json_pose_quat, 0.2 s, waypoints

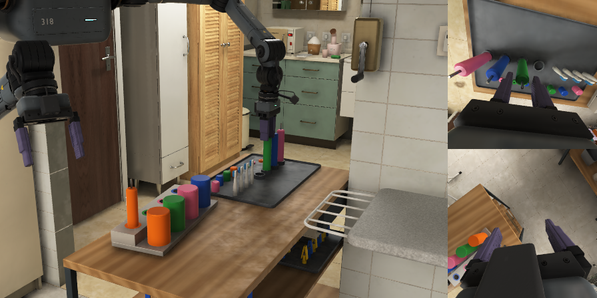R 507 -302 294, 44 -10 -89, -15 -99 3, 94. L 349 562 140, 0 0 -100, 27 -96 0, 40. Camera 1459 -793 619, -67 69 -29, 72 70 1
{"right": {"position": [0.507, -0.302, 0.294], "rotation": [0.033, 0.970, -0.072, 0.228], "gripper": 0.094}, "left": {"position": [0.349, 0.562, 0.140], "rotation": [0.000, 0.990, 0.139, 0.000], "gripper": 0.040}}

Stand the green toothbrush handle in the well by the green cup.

{"left": {"position": [0.349, 0.562, 0.122], "rotation": [0.000, 0.990, 0.139, 0.001]}}
